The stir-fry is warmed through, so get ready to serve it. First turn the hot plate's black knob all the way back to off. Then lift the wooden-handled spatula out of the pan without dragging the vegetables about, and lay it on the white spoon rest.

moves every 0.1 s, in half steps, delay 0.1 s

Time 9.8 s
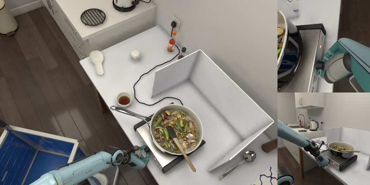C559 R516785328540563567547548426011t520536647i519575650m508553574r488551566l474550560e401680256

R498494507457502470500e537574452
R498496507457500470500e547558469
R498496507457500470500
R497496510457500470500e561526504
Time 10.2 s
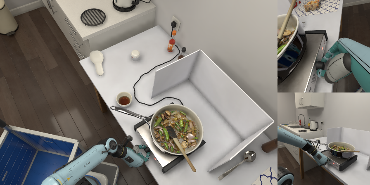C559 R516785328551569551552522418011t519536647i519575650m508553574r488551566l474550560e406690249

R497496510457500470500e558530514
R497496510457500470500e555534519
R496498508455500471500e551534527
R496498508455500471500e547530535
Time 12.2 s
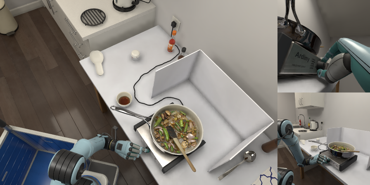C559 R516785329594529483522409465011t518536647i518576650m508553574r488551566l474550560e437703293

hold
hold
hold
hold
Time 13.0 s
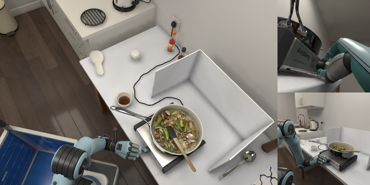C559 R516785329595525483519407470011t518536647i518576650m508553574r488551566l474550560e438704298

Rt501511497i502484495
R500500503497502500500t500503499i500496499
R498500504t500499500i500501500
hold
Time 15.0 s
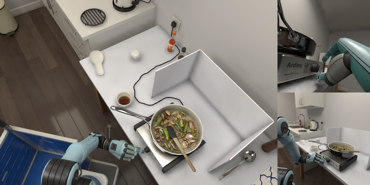C559 R507782328592538488529416454026t518524648i518583649m508552588r488548579l475546571e433700285

R444452480531498534500
R463442481513496538500
R481436482495492539500
R498432484482488539500
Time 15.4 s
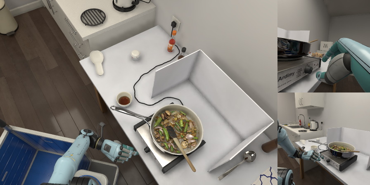C559 R499775325583555496544430443021t518528648i518583649m508552588r488548579l475546571e431694264

R508432487473486538500
R517436492471484537500
R525440496469484536500
R533444500469484536500
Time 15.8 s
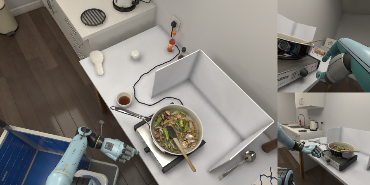C559 R499765323570571493562435456021t518528648i518583649m508552588r488548579l475546571e428689246

R539446505469484536500
R543448507469484536500
R547450512469484536500
R554454514469484536500
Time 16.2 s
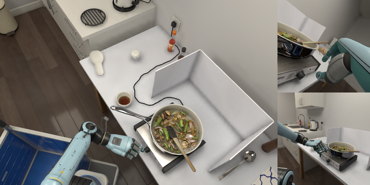C559 R505758323554583486578444473021t518528648i518583649m508552588r488548579l475546571e422686240

R558458516469484536500
R563460520469484536500
R567462522471484535500
R571464524471484535500
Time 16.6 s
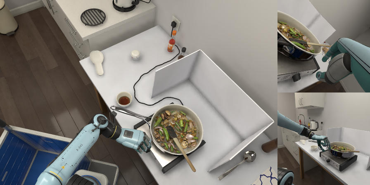C559 R513751326538589475590458489021t518528648i518583649m508552588r488548579l475546571e416680246

R576468528469484536500
R580472530469484536500
R585476533469484536500
R587476535469484536500
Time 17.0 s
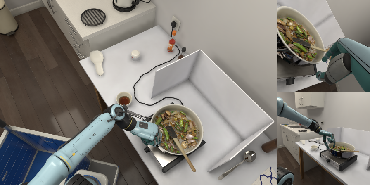C559 R526746330521590461598479504021t518528648i518583649m508552588r488548579l475546571e420672263

R592480538469482536500
R600484542469482536500
R605488546471484535500
R608492546471484535500
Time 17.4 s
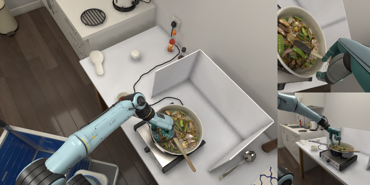C559 R538743335509586449599498513021t518528648i518583649m508552588r488548579l475546571e429668276

R601498541474486532500
R586510527478488527500
R566522510483490521500
R541528491
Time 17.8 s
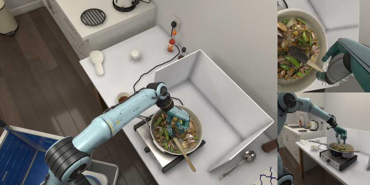C559 R553742340498578438596518519021t518528648i518583649m508552588r488548579l475546571e447668292

R519530483495496506500
hold
R500512490
hold
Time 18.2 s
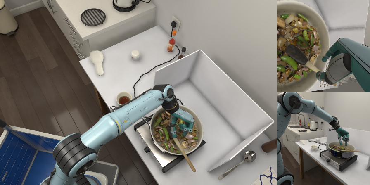C559 R557746338496576435595523521021t518528648i518583649m508552588r488548579l475546571e452669296

hold
hold
R501510492t500502500i500499500
R503522480
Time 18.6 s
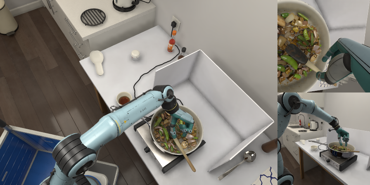C559 R557747338496576435595522521021t518528648i518583649m508552588r488548579l475546571e451669296

R504536469500502500500t501506499i501494499m500500499r500500499
R504544462t500502500i500498500m499500500r499500500
R503546460t500503499i500498499
R501542464502502499500t500506499i500495499m500500499r500501498l500501499
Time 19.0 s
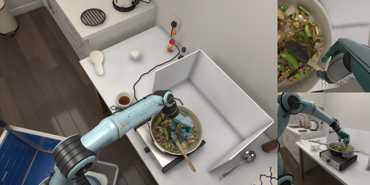C559 R557752333496576435595523520016t518532648i518580649m507552587r488548578l475546571e451670295

R498532471t500499500i500499500m500500501r500501500l500501500
R500522480l500500501
R500514487500500500500r500500501
R500508493
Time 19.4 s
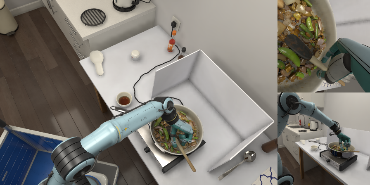C559 R557757329496576436596522520015t518533648i518579649m507551588r488548578l474547571e450670293

hold
hold
hold
hold
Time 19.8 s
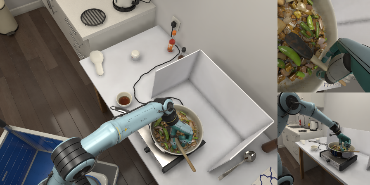C559 R557758328496576435595522520016t518531648i518579649m507551588r488548579l474546571e450670293

hold
hold
hold
hold
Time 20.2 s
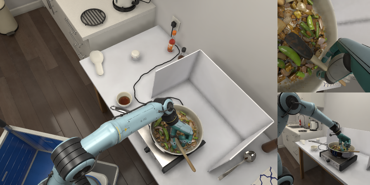C559 R557758328496576435595522520016t518531648i518579649m507551588r488548579l474546571e450670293

hold
hold
hold
hold
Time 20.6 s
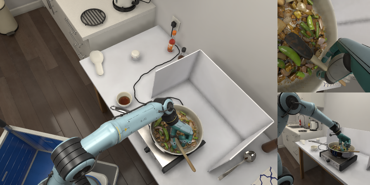C559 R557758328496576435595522520016t518531648i518579649m507551588r488548579l474546571e450670293

hold
hold
hold
hold
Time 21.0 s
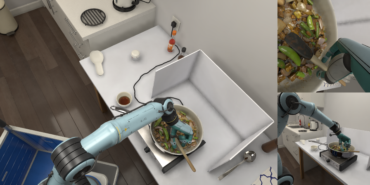C559 R557758328496576436595522520016t518531648i518579649m507551588r488548579l474546571e450670293

hold
hold
hold
hold
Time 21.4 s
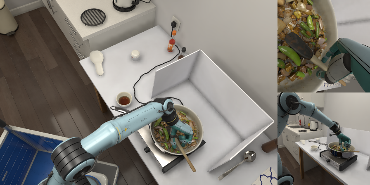C559 R557758328496576436595522520016t518531648i518579649m507551588r488548579l474546571e450670293

hold
hold
hold
hold
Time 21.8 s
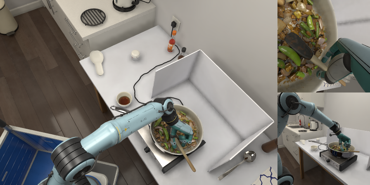C559 R557758328496576436595522520016t518531648i518579649m507551588r488548579l474546571e450670293

hold
hold
hold
hold
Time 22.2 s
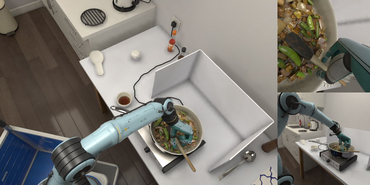C559 R557758328496576435595522520016t518531648i518579649m507551588r488548579l474546571e450670293

hold
hold
hold
hold
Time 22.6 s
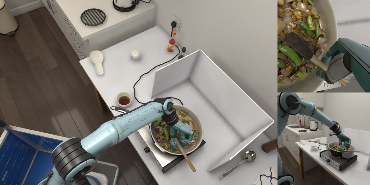C559 R557758328496576436595522520016t518531648i518579649m507551588r488548579l474546571e450670293

hold
hold
hold
hold
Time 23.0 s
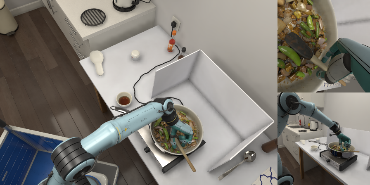C559 R557758328496576436595522520016t518531648i518579649m507551588r488548579l474546571e450670293

hold
hold
Rt500504500i500498500
Rt500506500i500496500
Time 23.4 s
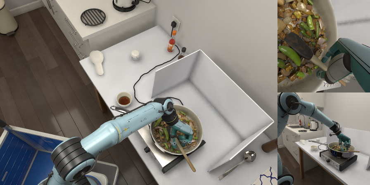C559 R557758328496576435595522520016t518532648i518579649m507551588r488548579l474546571e450670293

Rt500506500
Rt500505500i500496500
Rt500504500i500496500
Rt500504500i500496500
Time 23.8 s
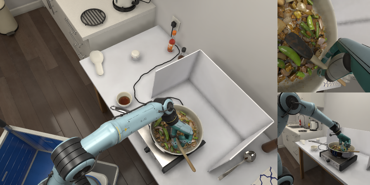C559 R557758328496576435595522520007t518538648i519575649m507551588r488548579l474546571e450670293

Rt500504500i500495500
Rt500503499i500496499
Rt501512496i502488496m500500497r500500497l500501497
Rt502521492i503480492m500500496l501500497
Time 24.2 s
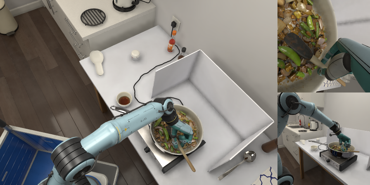C559 R557758328496576436595522520004t518540648i518573649m507551588r488548579l474546571e450670293

Rt502524491i504478491r500500496l501501497
Ri504478491m500500496r500500497l501501497
Rm500500496r500500497l501501497
Rm500500496r500500497l501501497
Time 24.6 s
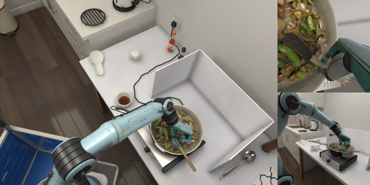C559 R557758328496576435595522520002t518542648i520572649m507552584r488548574l475548567e450670293

Rm500500496r500501497l500500497
hold
Rm500500496r500501497l500500497
hold
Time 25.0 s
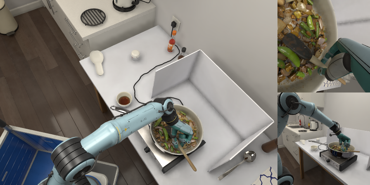C559 R557758328496576435595522520002t518542648i520572649m508552579r488549571l475548564e450670293

Rm500501497r500501497l500501498
hold
hold
Rt503523492m500501499r499501498l500501499
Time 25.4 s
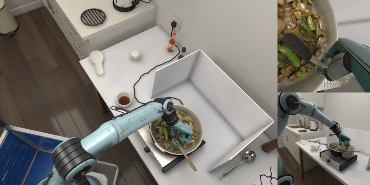C559 R557758328496576435595522520003t518542648i520572649m508553576r489550568l474549561e450670293

R500496500
R500486500
R500472500
R500454500
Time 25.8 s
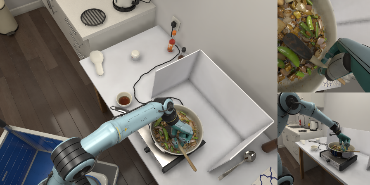C559 R557757328496576435595522520003t518542648i520572649m508554575r488550566l474550560e450670293

R500434500
R500416500
R500402500
R500400500
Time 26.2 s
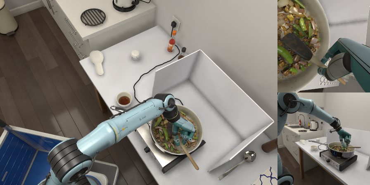C559 R557746328496576436595522520003t518542648i520572649m508554575r488550566l474550560e448668291

R500404500
R500414500
R499432498
R500456500
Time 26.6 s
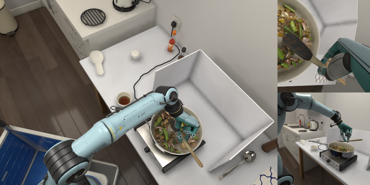C559 R557730328496576436595522520003t518542648i520572649m508554575r488550566l474550560e446666290

hold
hold
hold
Rt504523491r500501500
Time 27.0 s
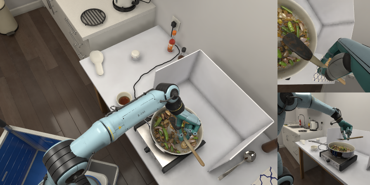C559 R557728328496576436595522520003t518542648i520572649m508554575r488550566l474550560e446666290

hold
hold
hold
hold
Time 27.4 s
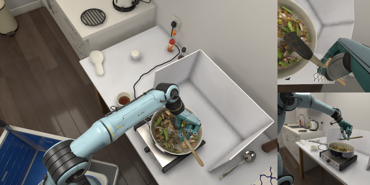C559 R557728328496576435595522520003t519542648i520572649m508554575r488551567l474550560e446666290

hold
hold
hold
hold
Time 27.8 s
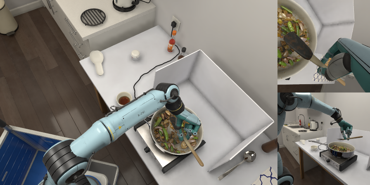C559 R557728328496576435595522520003t519542648i520572649m508554575r488551567l474550560e446666290

hold
hold
hold
hold
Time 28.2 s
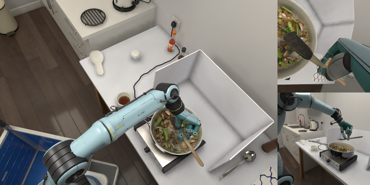C559 R557728328496576435595522520003t519542648i520572649m508554575r488551567l474550560e446666290

hold
hold
hold
hold
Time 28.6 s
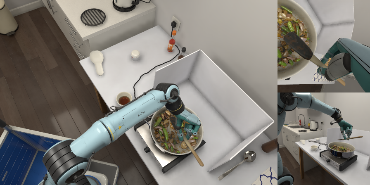C559 R557728328496576435595522520003t519542648i520572649m508554575r488551567l474550560e446666290

hold
hold
hold
hold
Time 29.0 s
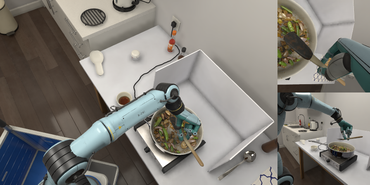C559 R557728328496576435595522520003t519542648i520572649m508554575r488551567l474550560e446666290

hold
hold
hold
hold
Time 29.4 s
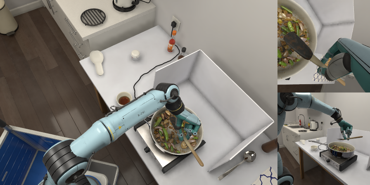C559 R557728328496576435595522520003t519542648i520572649m508554575r488551567l474550560e446666290

hold
hold
hold
hold
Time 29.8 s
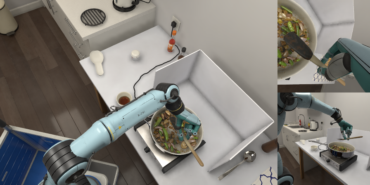C559 R557728328496576435595522520003t519542648i520572649m508554575r488551567l474550560e446666290

hold
hold
hold
hold
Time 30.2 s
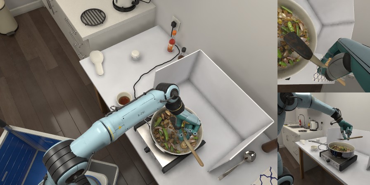C559 R557728328496576435595522520003t519542648i520572649m508554575r488551567l474550560e446666290

hold
hold
Rt504522492
hold
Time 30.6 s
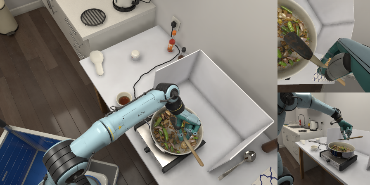C559 R557728328496576435595522520003t519542648i520572649m508554575r488551567l474550560e446666290

hold
hold
hold
hold
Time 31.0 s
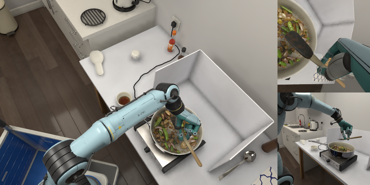C559 R557728328496576435595522520003t520542648i520572649m508554575r488551567l474550560e446666290

hold
hold
hold
hold
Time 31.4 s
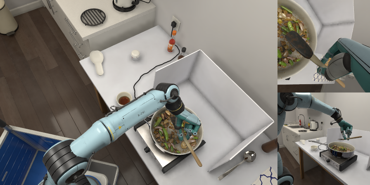C559 R557728328496576435595522520003t520542648i520572649m508554575r488551567l474550560e446666290

hold
hold
hold
hold
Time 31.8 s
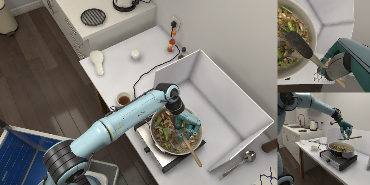C559 R557728328496576435595522520003t520542648i520572649m508554575r488551567l474550560e446666290

hold
hold
hold
Rt502522492i503477491
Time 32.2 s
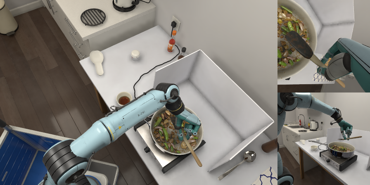C559 R557728328496576435595522520003t520542648i520572649m508554575r488551567l474550560e446666290

hold
hold
hold
hold
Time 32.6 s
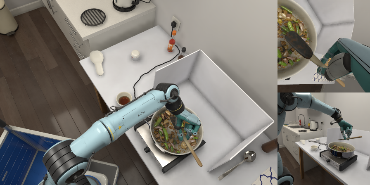C559 R557728328496576435595522520003t520542648i520572649m508554575r488551567l474550560e446666290

hold
hold
hold
hold
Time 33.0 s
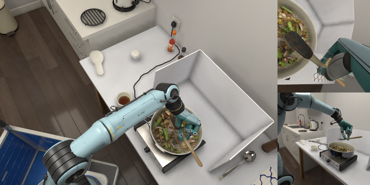C559 R557728328496576435595522520003t520542648i520572649m508554575r488551567l474550560e446666290

hold
hold
hold
hold
